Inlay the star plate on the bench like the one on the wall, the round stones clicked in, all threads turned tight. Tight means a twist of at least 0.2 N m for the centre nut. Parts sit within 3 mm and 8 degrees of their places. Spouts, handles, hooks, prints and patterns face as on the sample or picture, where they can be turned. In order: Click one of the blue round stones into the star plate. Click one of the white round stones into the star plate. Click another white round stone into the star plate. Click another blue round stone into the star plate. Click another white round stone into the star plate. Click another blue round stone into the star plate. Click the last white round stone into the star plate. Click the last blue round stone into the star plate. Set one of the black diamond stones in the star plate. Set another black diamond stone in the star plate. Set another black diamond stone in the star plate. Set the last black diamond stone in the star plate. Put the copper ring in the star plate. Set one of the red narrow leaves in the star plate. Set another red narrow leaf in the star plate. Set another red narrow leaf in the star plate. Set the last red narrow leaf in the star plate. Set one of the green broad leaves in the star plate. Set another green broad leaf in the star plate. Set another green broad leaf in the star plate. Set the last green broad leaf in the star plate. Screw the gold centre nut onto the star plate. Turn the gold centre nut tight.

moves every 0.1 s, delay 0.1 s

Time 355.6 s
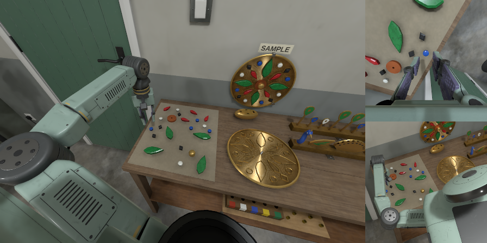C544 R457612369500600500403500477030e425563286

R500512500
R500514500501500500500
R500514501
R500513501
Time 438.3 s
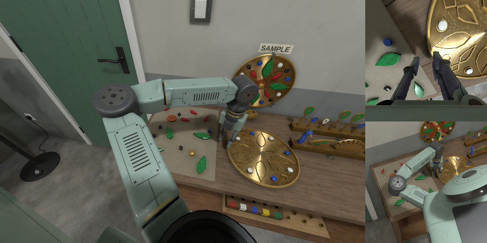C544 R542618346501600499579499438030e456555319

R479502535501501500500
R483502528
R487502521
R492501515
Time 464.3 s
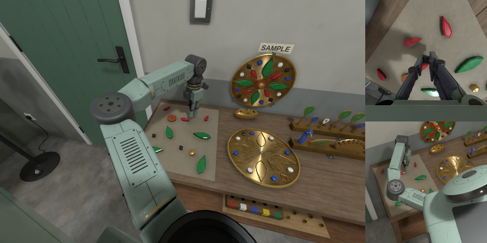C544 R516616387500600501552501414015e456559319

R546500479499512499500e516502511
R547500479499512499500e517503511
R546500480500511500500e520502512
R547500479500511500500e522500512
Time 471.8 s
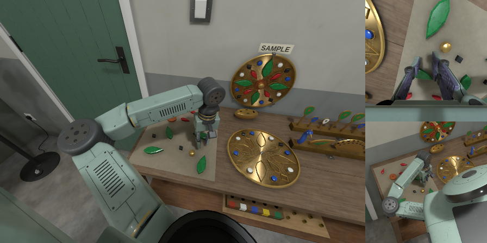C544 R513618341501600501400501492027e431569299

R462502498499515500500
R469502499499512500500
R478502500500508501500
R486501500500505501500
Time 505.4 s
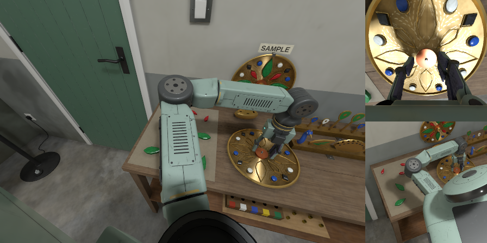C544 R582622333500600500593500463056e492556333

R487492514
R480494520500502500500
R474496526500502500500
R469498531500502500500
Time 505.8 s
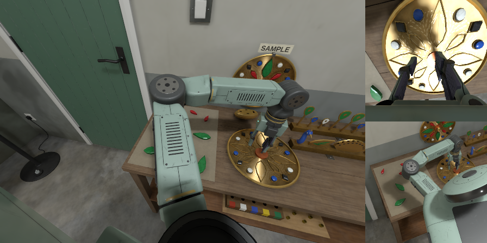C544 R574619342500600500592500461035e484555331

R467499534500503500500
R466500535500503500500
R467500534500503500500
R466500534
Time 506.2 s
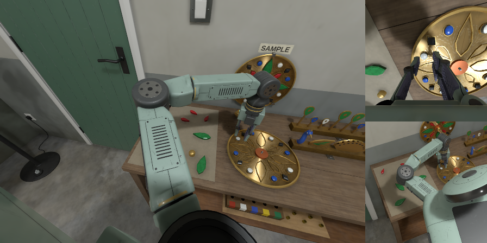C544 R560618356500600500590499457030e474557328

R466500535500503500500
R466500535500503500500
R466500535501503501500
R467501534501503501500
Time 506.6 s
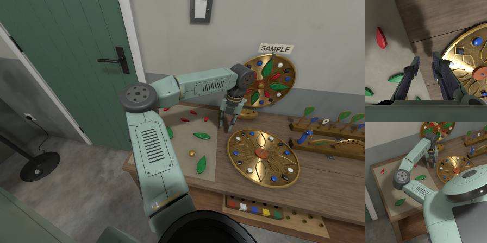C544 R545618370500600499589499454030e467559326

R468501532
R470502530500502500500
R476502525
R481502520501502500500
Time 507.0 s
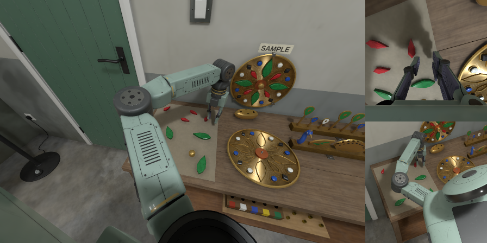C544 R533619383500600499587499451030e464561325

R487501514
R491501509
R495501505
R497501503
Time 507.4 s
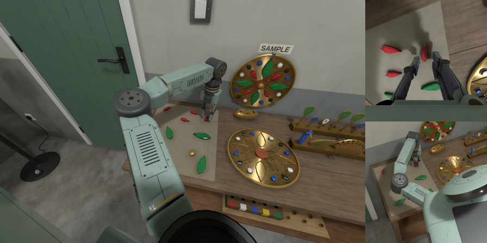C544 R529620387500600500587500450030e463561325

hold
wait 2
R500502501
R501505502500501500500
R501508502
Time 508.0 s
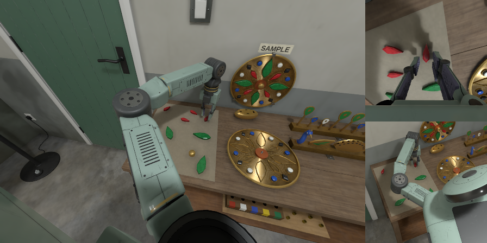C544 R528620388500600500587500450030e463562325

R500510501
R500509500
R500507500
R500505500
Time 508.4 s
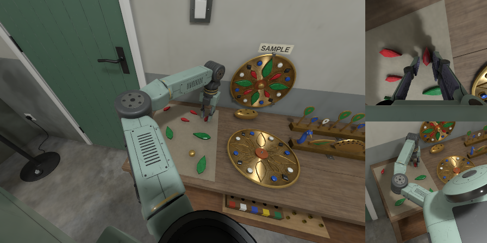C544 R529624388500600500586500449030e463564325

R500503500
hold
R500500500499500500481
hold
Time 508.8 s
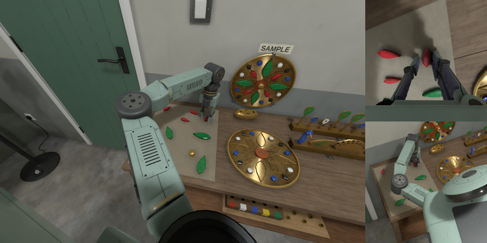C544 R529625388500600500586500449030e463564325

hold
hold
hold
hold
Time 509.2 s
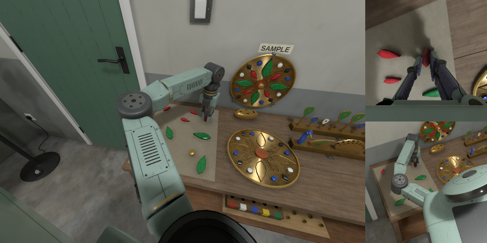C544 R529625388500600499586499449018e464564326

hold
hold
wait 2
R500498500
R500495500
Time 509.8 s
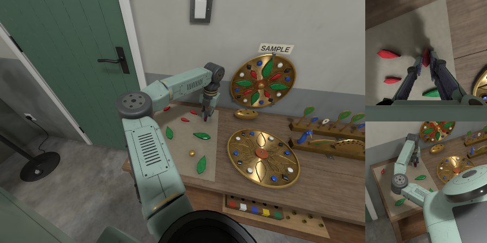C544 R529625388500600499586499449018e464564326

R500491500
R501489499
R504488496500499501500
R509489490500496501500
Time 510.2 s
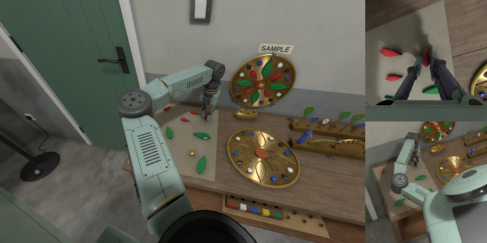C544 R529621388500600499586499449018e464562325

R515491482500493500500
R521494475500491500500e500496499
R526496469500489500500e502496500
R530498465500487500500e504496501
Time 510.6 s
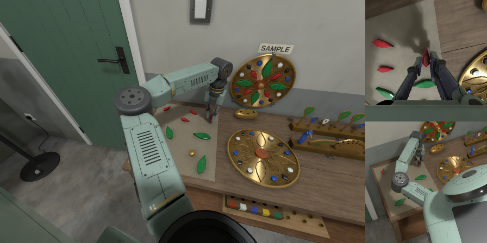C544 R536618379500600500591500459018e465559325

R532499462500486500500e506493501
R533500461499485499500
R532500462499485499500
R532500462499485500500
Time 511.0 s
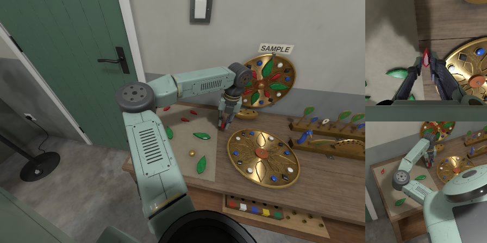C544 R549617364500600500598500479018e468556326

R531500463500486500500
R532500461500486500500
R532500461499486499500
R533500462499485499500
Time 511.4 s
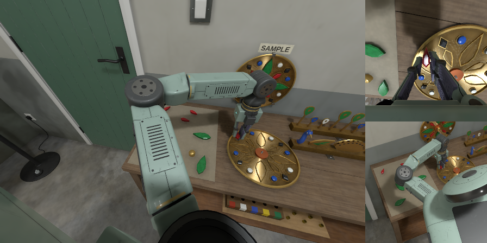C544 R561617350500600500600500496018e474553327

R532500462500485500500
R531500463500486500500
R529500465500487500500
R528501467499488499500e527506507
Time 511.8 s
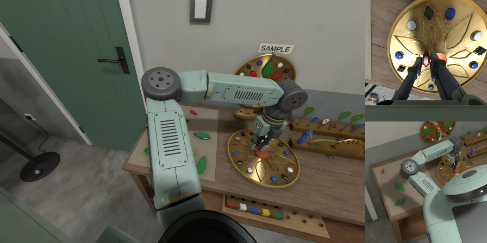C544 R576618332500600500598500520018e488548329

R525502471499489499500e524516509
R521503476499490499500e522513507
R515503482500493500500
R512504485500495500500
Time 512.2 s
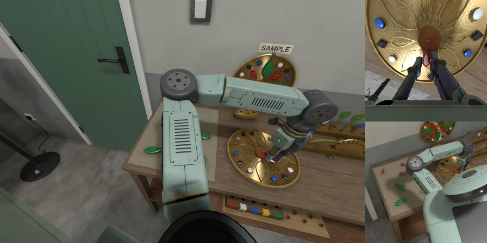C544 R585618322500600499594500533018e495552332

R508504490500497500500
R505503494500498500500
R503502497
R502501499500499500500
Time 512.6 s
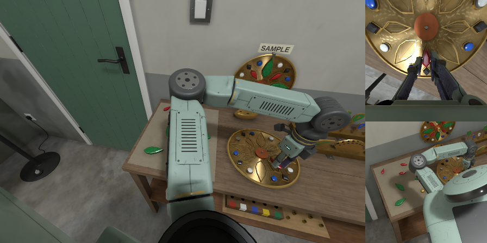C544 R589620317500600500592500538018e500551332

hold
R500500500
hold
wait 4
R500503500500499500500
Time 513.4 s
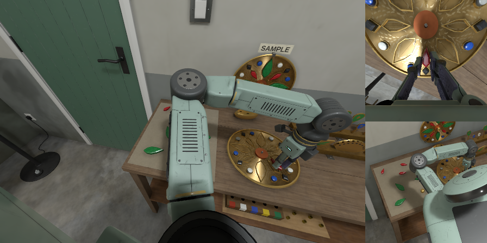C544 R589620317500600500592500539018e500551332

R499505500500497500500
R499506500
R500505500
R500505500
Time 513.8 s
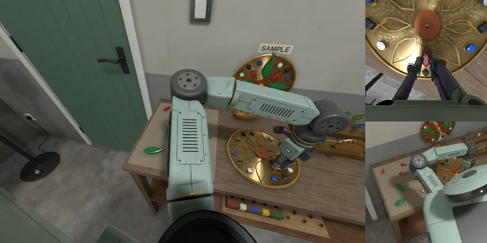C544 R589622317500600500591500541018e500552332

R500504500
R500504500
R500503500
R500503500
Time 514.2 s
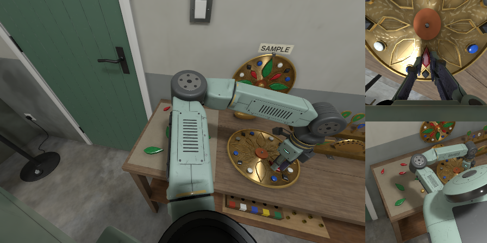C544 R589624317500600500591500541018e500553333

R500502500
R500502500
hold
hold
R500500500
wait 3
R500500500500500500510
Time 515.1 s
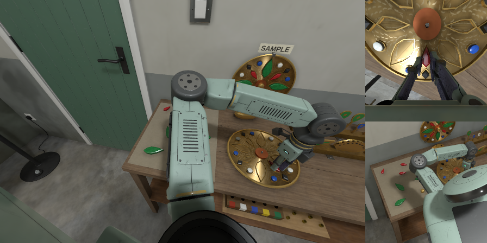C544 R589624317500600500591500541018e500553333

R500500500500500500506
hold
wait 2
R500499500
R500497500
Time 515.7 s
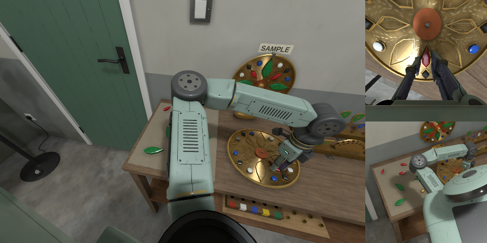C544 R589624317500600500591500541024e500553333

R500493500
R498491501500499500500
R493490505500498500500
R487491511500497500506
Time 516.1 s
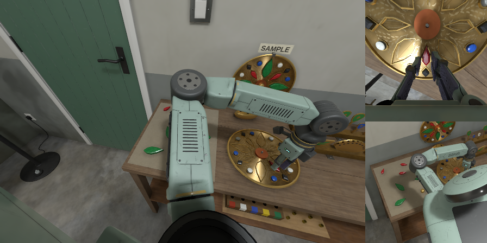C544 R589622317500600500591500542024e500552332

R479493517500495500500
R471496522500493500500
R464498527500492500500
R460499531500491500500
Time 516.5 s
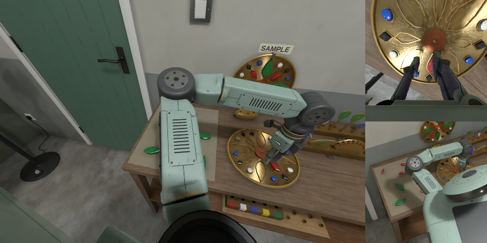C544 R580619323500600500588500548030e490550331

R459499532500490500500
R459500531500490500500e462505489
R459500532500491500500
R458500533500491501500
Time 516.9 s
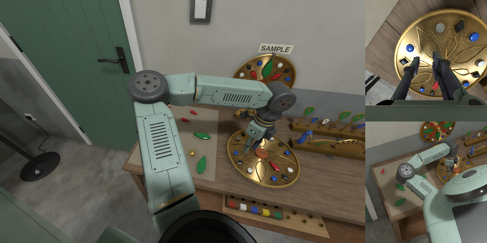C544 R561618338501600500579499561030e469552325

R459500532500491501500
R458500532500490501500
R458500532501490500500
R460500531501491500500
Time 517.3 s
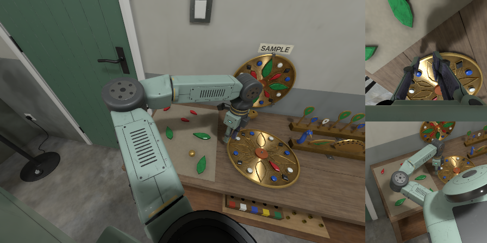C544 R546618350501600499571500570030e460552321

R460500531500491500500
R459500532500490501500
R459501532500490501500
R459500532501491501500e487507492
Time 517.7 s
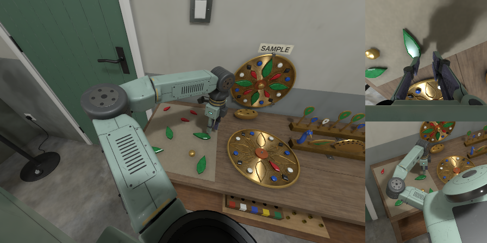C544 R529618363501600500561500579030e452553315

R458500532501491500500e489508494
R460501531500491500500
R463501528500491500500
R468502525501492501500
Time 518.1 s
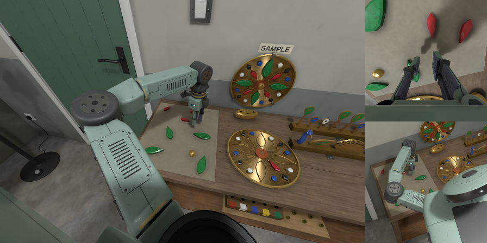C544 R512618376501600500550500587030e447556312

R474502520501494501500
R482502514500496500500
R488502509500497500500
R493501506
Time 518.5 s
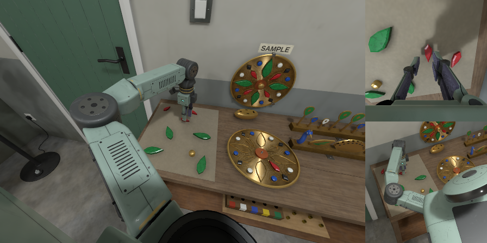C544 R500619385501600499541500591030e446557312

R497500503
R499500502
hold
hold
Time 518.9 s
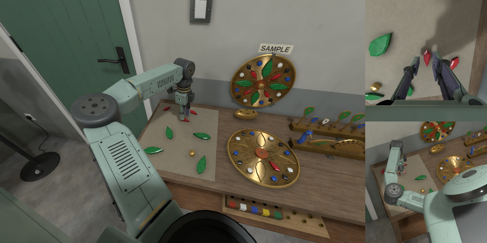C544 R498620386501600500541500591030e446558312

hold
R500503500
R499506501
R500509502500499501500
R500509502
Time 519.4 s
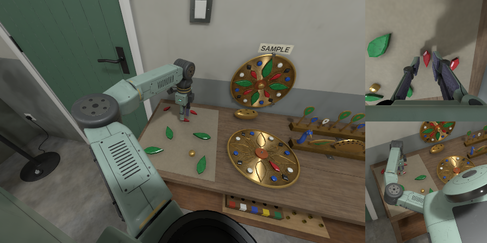C544 R498621387500600500540500591030e447558313

R501508501
R500507500
R500505500
R499503500
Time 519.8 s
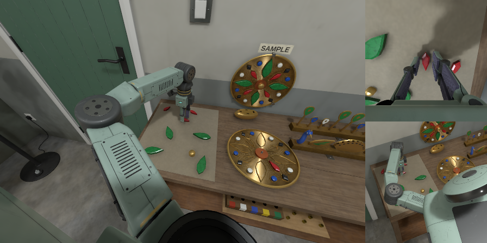C544 R498625387500600500540500592030e447560313

hold
R500501500
R500500500500500500481
R500500500
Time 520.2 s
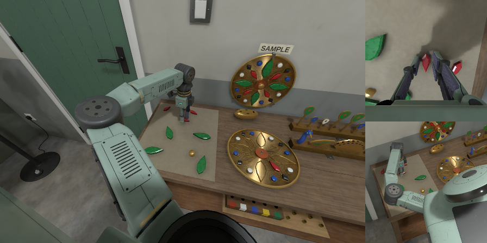C544 R498625387500600500540500592030e447560313

hold
hold
hold
hold
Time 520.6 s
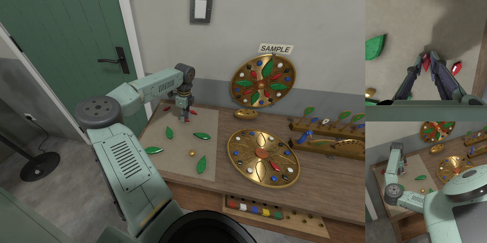C544 R498625387500600500540500592018e447560313

hold
R500500500500500500490
hold
hold
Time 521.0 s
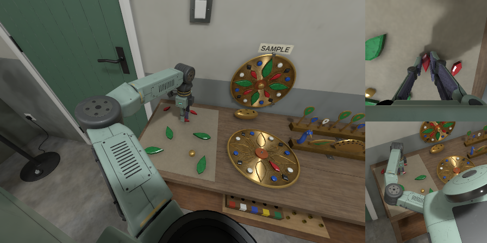C544 R498625387500600500540500592018e447560313

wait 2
R500498500
R500495500
R500491500
R501489499
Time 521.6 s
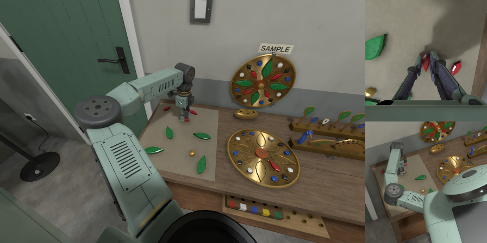C544 R498624387500600500540500592018e447559313

R506488497500502500500
R512489494500504500500
R522491490500506500500
R530494486500508500500
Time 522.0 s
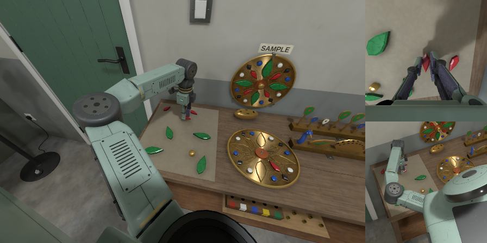C544 R501619385500600500543500590018e448556313

R538496482500511500500
R543498479500512500500
R545499478500512500500
R547500477499513499500
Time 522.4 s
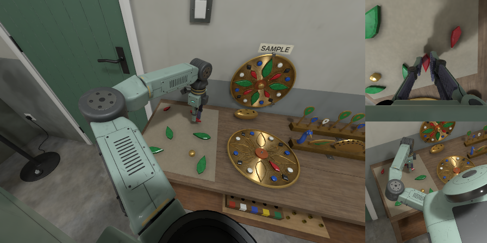C544 R518618378499600501557500582018e453554316

R545500478499513499500
R546500477500513499500e520503514
R546500477500513500500
R546500478500513500500
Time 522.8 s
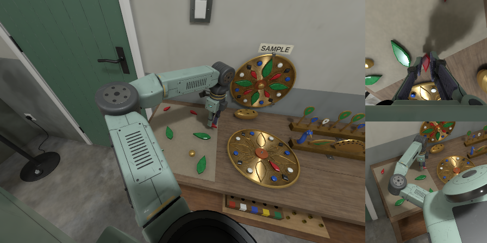C544 R537618368500600501571500570018e461555322

R546500478500513500500
R546500478500513499500
R542500479500512499500
R540501480499511499500
